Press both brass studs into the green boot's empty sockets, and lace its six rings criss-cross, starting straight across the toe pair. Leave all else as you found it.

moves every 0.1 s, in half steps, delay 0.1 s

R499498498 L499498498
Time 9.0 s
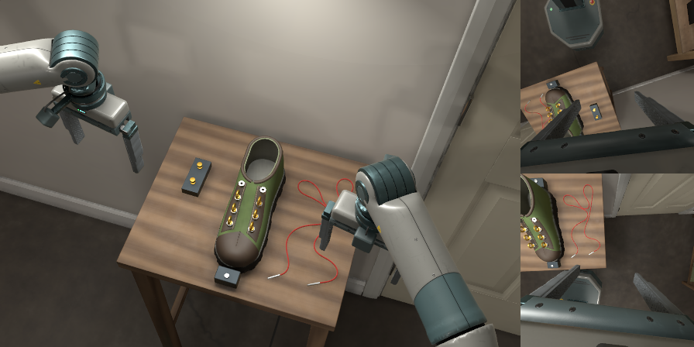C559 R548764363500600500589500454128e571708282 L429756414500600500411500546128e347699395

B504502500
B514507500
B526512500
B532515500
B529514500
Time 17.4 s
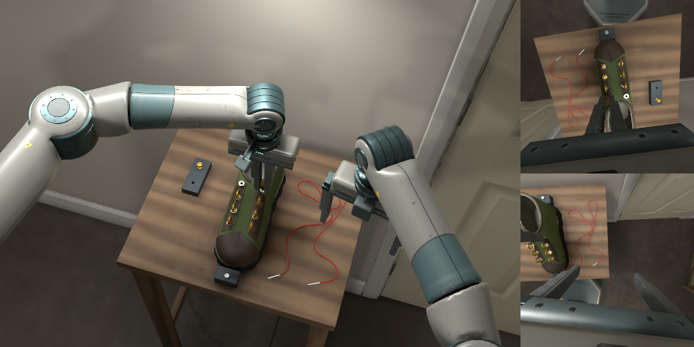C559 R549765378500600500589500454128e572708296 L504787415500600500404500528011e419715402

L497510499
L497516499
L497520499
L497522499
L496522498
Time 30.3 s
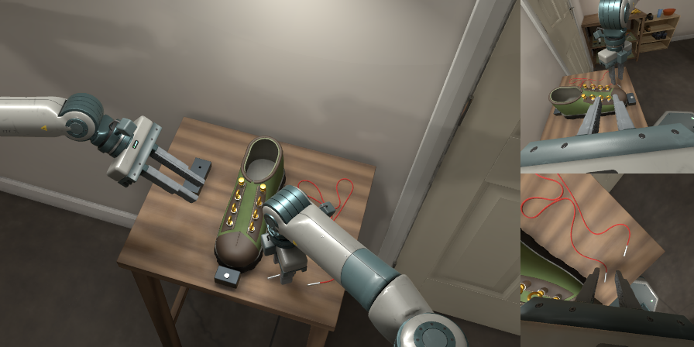C559 R515813379500600500529500404036e565732311 L472775404577560477472500404027e336733409

R499522498
R499522498
R499522498
R499518498
R501512497
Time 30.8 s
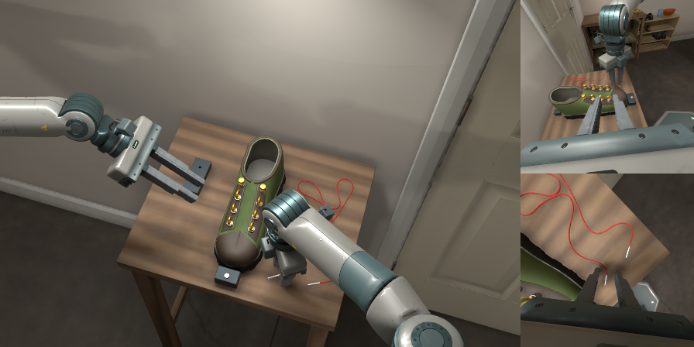C559 R515817379500600500530500405036e564735311 L472775404577560477472500404027e336733409

hold
hold
R502502499500500500464
hold
hold
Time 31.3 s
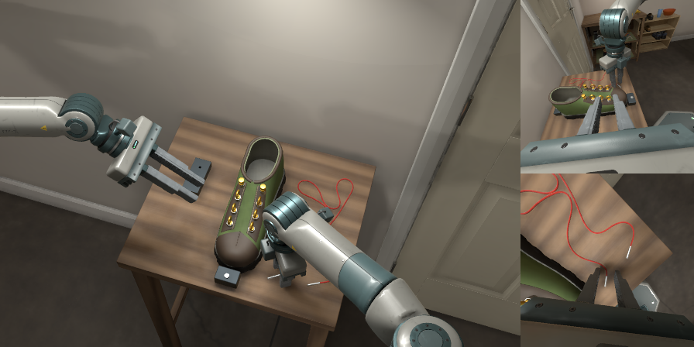C559 R515818379500600500530500405005e564735311 L472775404577560477472500404027e336733409

hold
hold
R499502498500500500500
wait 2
R499482498 L508504494500500500486
R500460500500502500500 L517512493
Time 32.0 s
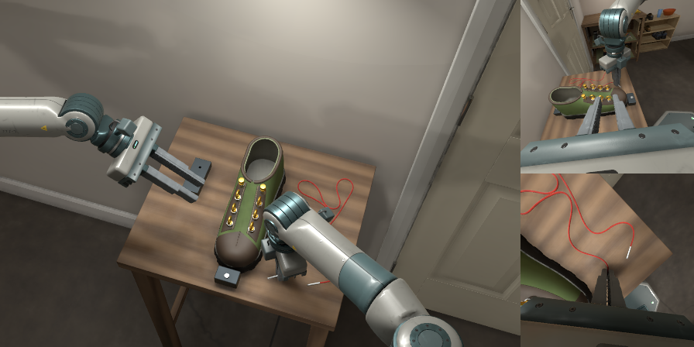C559 R515818379500600500530500405003e564735311 L472775404577560477472500404022e336733409

R501426504499510503500 L528520488
R501402509499520506500 L534526486
R501390519498536508500 L539528486
R502396528498550511500 L541530486
R501426540500568514500e496470508 L543530485
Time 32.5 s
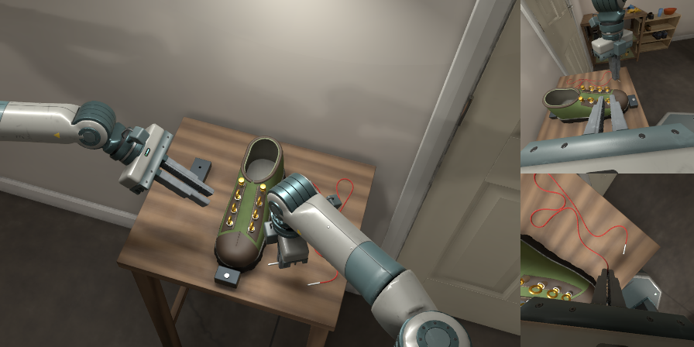C559 R516801382496600500514500401003e565727311 L479780402576560477471500404013e342736411

R498460550500578517500e492486513 L540532485
R488490549501572516500e490504517 L539530486e531516506
R477506545502556513500 L534526489e538512506
R471512532503534508500 L525518490
R470508520 L516510492
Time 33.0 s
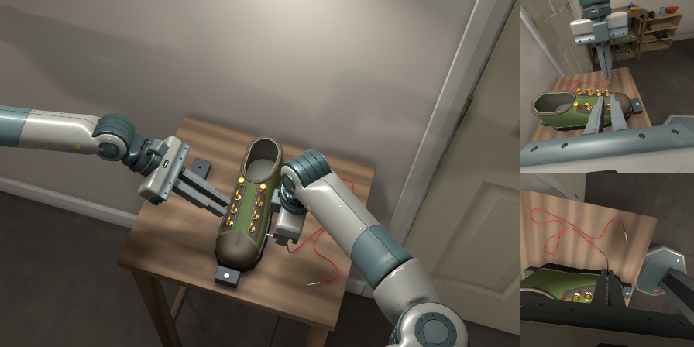C559 R513797391487599503471499404003e563726314 L486786400576560477471500404013e350738412

R478504510
R487500502
hold
hold
hold
R491496501 L507504496
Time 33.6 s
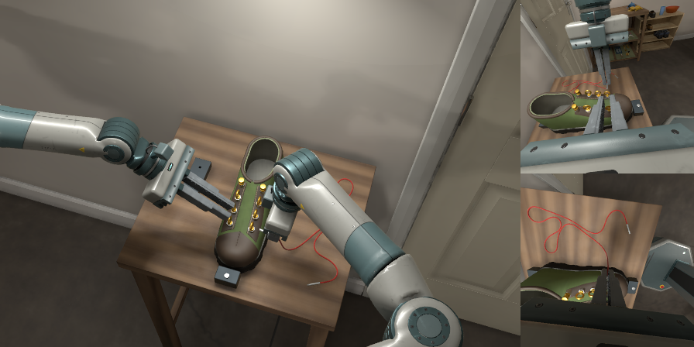C559 R510798392487599504469500405003e562727315 L487787400576560477472500404013e351738412

R483496504 L513510494
R476496507501500502500 L522516493
R472496509502498506500 L526518492
R470496509503496512500 L529522490
R470496509506496515500 L533524488
